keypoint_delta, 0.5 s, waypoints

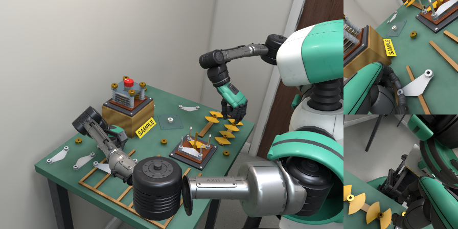R 255 608 875, -1 100 -1, 86 1 -51, 14, tips 15 26 124, 15 67 125, 6 44 75, -10 40 66, -22 39 59. L -126 703 760, 0 100 -1, -45 -1 -89, 4, tips 17 -32 107, 18 -58 109, 6 -43 74, -10 -40 66, -21 -39 60. Base. Camera 709, 5 57 82, 100 -8 0

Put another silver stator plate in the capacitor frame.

R500500500496500502504500498t500500500i499500500m500500500r500500500l500500500 L501491500501501504497501496t501496498i502505497m500500496r500500496l501500497 B500500500
